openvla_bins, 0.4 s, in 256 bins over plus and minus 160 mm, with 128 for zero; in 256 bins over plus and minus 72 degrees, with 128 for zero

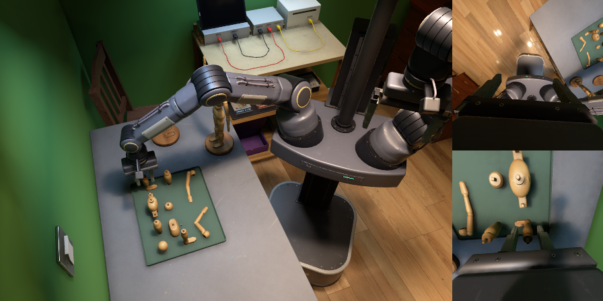R -289 105 1245, 0 64 77, -94 25 -21, 40. L 360 -46 739, 1 64 77, -94 -27 23, 110. Base. Camera 1088, -1 -64 -77

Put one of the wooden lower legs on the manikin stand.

128 127 128 128 128 128 0 128 128 128 128 128 128 255 128 128 128
